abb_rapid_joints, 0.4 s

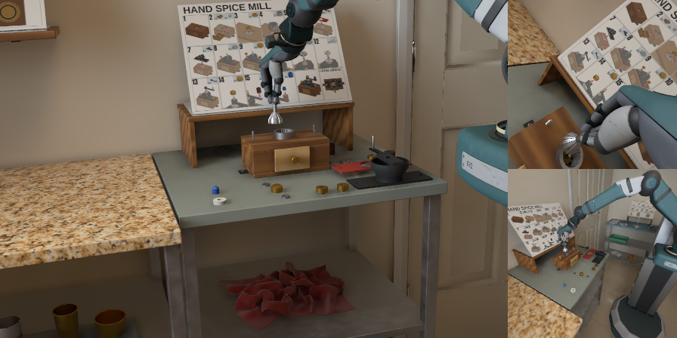R joints 74 44 76 22 0, 266 -672 1016, 1 -1 -100, 27 -96 1, 0, tips 16 39 124, 21 50 124, 4 55 126. Torso joints 672. Base. Camera 668 751 1273, -23 -93 -28, -97 25 -5
MoveAbsJ [74.1,44.2,76.5,21.8,0.3], vmax, fine, tool0;
g_MoveTo 0.0;
Set_thumb [15.6,39.0,123.9];
Set_index [20.9,49.6,124.0];
Set_middle [3.9,55.2,125.7];
Set_torso [671.7];
Set_base [0.0,0.0,0.0];

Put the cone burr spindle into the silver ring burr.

MoveAbsJ [75.9,43.8,78.9,20.0,0.2], vmax, fine, tool0;
Set_thumb [15.5,47.2,120.9];
Set_index [21.0,47.2,123.5];
Set_middle [4.4,48.5,122.7];
